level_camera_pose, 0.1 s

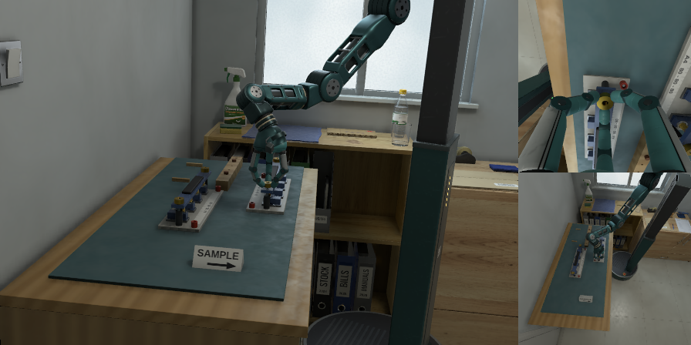R 47 457 1523, 0 100 0, -85 0 53, 22, tips 0 -18 153, 17 10 152, -17 10 152. Base. Camera 1409, 1 27 96, 100 -5 0
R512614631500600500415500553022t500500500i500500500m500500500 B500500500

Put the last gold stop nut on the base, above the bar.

R512614631500600500415500553007t500503498i496496498m504498499
